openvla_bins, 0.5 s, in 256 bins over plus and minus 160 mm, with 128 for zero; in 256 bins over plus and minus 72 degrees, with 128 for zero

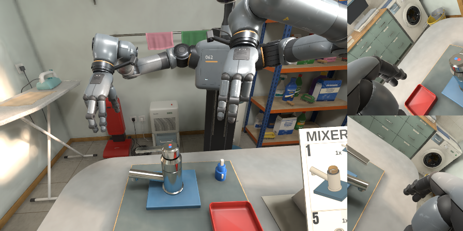R -202 6 514, 4 88 46, -13 47 -88, 96, tips 17 -13 122, 29 106 124, 6 107 125, -13 40 67. L 136 -27 412, 4 89 46, 34 -45 83, 96, tips 17 13 122, 29 -106 124, 6 -107 125, -13 -40 67. Base. Camera 453, -4 -89 -46

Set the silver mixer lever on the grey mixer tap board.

128 128 128 128 127 128 198 128 138 129 127 118 129 128 117 128 128 128 128 62 161 129 126 109 118 209 128 117 129 127 137 129 128 137 128 128 128 128 128 128 128
